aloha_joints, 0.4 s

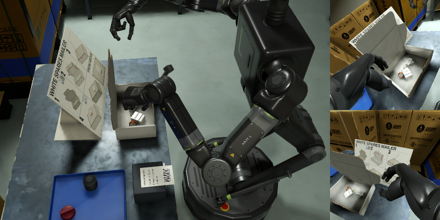R joints 46 56 -22 105 78 -71 41, 518 -257 1015, 0 58 -82, 100 0 0, 29, tips 15 25 124, 24 69 125, 6 69 125, -10 40 66, -21 39 60. L joints 48 27 -34 114 48 -86 25, 483 70 948, -1 -19 -98, -86 50 -9, 38, tips 15 -21 124, 24 -73 126, 7 -74 125, -10 -40 66, -22 -39 60. Torso joints 271. Base. Camera 467 879 1852, -7 -65 -76, -99 10 0
[0.830, 0.468, -0.589, 1.990, 0.841, -1.506, 0.433, 0.39, 0.015, -0.021, 0.124, 0.024, -0.073, 0.126, 0.007, -0.074, 0.125, -0.010, -0.040, 0.066, -0.022, -0.039, 0.060, 0.811, 0.979, -0.387, 1.827, 1.356, -1.239, 0.720, 0.31, 0.015, 0.025, 0.124, 0.024, 0.069, 0.125, 0.006, 0.069, 0.125, -0.010, 0.040, 0.066, -0.021, 0.039, 0.060, 0.271, 0.000, 0.000, 0.000]

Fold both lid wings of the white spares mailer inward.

[0.861, 0.558, -0.457, 2.006, 0.988, -1.565, 0.443, 0.32, 0.015, -0.028, 0.123, 0.024, -0.070, 0.126, 0.007, -0.069, 0.125, -0.010, -0.040, 0.065, -0.021, -0.039, 0.059, 0.933, 0.808, -0.495, 1.656, 1.238, -1.235, 0.690, 0.31, 0.015, 0.025, 0.124, 0.024, 0.069, 0.125, 0.006, 0.069, 0.125, -0.010, 0.040, 0.066, -0.021, 0.039, 0.060, 0.271, 0.000, 0.000, 0.000]
